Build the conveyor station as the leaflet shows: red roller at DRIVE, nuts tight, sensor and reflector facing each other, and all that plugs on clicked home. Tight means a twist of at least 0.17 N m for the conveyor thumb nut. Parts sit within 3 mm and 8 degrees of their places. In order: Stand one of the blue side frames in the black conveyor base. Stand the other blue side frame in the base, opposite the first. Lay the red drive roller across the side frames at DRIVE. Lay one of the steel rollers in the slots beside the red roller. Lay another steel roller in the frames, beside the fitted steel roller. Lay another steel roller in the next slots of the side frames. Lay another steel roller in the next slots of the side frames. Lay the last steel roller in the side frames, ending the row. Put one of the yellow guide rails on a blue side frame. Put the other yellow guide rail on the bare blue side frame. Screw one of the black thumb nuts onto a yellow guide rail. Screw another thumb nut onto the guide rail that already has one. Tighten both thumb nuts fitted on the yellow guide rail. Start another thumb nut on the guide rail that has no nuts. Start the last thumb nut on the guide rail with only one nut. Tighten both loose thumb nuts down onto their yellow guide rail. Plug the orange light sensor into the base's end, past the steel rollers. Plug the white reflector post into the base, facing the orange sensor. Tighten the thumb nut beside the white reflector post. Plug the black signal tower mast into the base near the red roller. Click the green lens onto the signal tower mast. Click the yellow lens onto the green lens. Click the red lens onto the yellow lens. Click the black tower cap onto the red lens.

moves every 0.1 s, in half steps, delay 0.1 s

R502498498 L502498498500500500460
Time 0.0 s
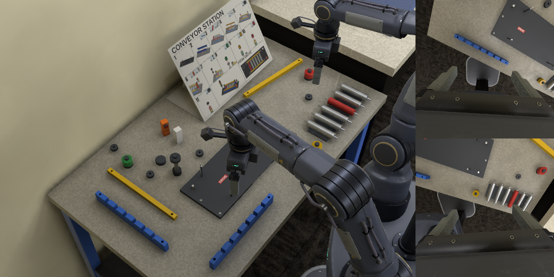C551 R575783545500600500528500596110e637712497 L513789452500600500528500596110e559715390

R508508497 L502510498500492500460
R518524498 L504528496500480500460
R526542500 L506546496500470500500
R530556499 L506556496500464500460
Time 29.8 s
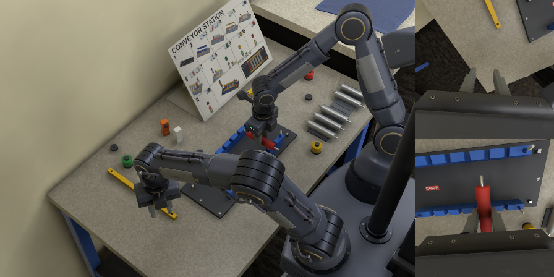C551 R530838519500600500563500578024e587726526 L459812438500600500596500528034e519718400

R410506433
R414506437
R421510442
R440520455
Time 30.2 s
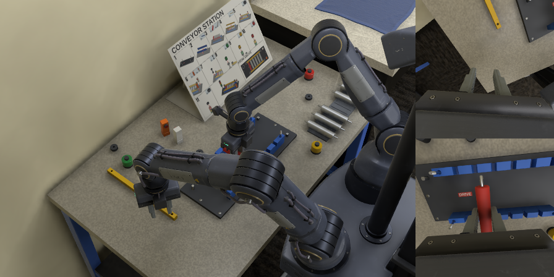C551 R511840505500600500563499578024e571733518 L459812437500600500596500528034e519718400

R464528473
R485520489
hold
hold
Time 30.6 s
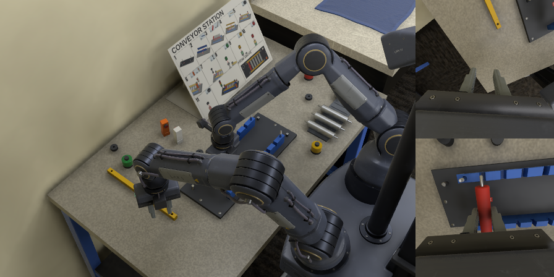C551 R501845498500600500563500578024e563739513 L459812437500600500596500528034e519718400

hold
hold
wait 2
R504498502
hold
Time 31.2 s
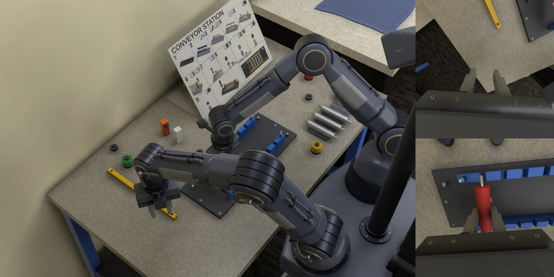C551 R501845498500600500563500578024e563739513 L459812437500600500596500528034e519718400

hold
hold
R502518502
R500536504
R500536504
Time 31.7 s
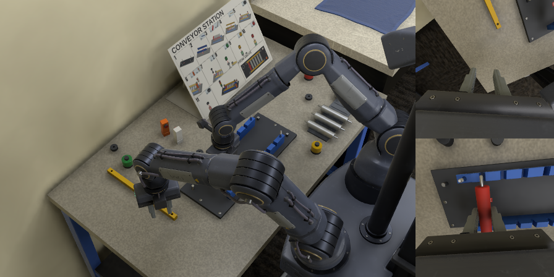C551 R501846499500600500563500578024e562740513 L459812437500600500596500528034e519718400

R502522502e491518507
R504516500
R504518500
R502512500
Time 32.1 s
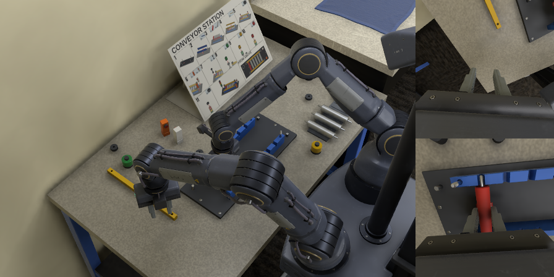C551 R501853499500600500563500578024e560744514 L459812437500600500596500528034e519719400

hold
hold
R502500500500500500510
R502500500500500500508
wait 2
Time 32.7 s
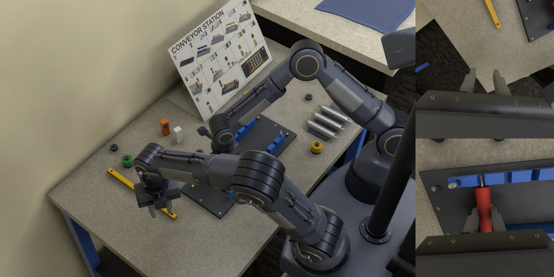C551 R501854499500600500563500578024e559744514 L459812437500600500596500528034e519719400

hold
hold
hold
hold
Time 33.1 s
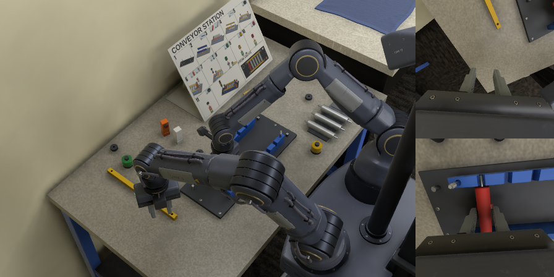C551 R501854499500600500563500578032e559745514 L459812437500600500596500528034e519719400

R504458500
R504418500500500500506
R504394502
R510396505
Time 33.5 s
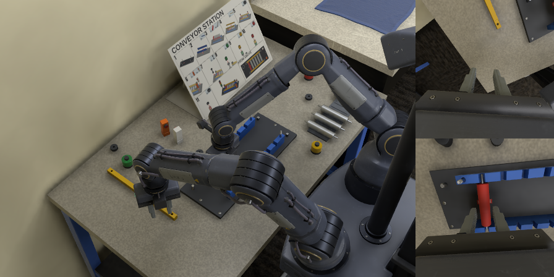C551 R501843499500600500563500578032e562740514 L459812437500600500596500528034e519719400

R538418521
R572450540
R593486554
R599508558
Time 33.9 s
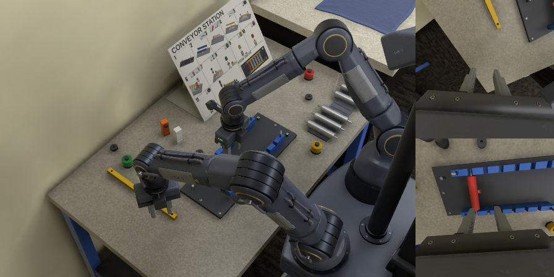C551 R511829505500600500563500578038e575730516 L459812437500600500596500528034e519719400

R601518558
R597520556e565480535
R599520560
R601520560
